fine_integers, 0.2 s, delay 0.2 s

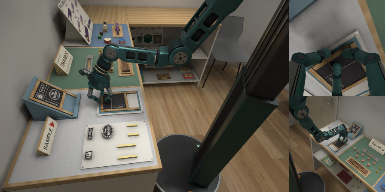R 512 177 877, 4 -9 -100, -55 -83 5, 29, tips 0 -23 152, 20 11 152, -20 11 152. Base. Camera 152 683 1456, 21 -70 -68, -94 -35 7
51208,17741,87654,29400,-8773,993,2922,0,-2306,15220,1974,1140,15221,-1982,1144,15215,0,0,0

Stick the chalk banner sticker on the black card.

50519,20276,90060,29562,-8661,819,2985,0,-2321,15220,1998,1161,15219,-2052,1149,15222,6,0,-3
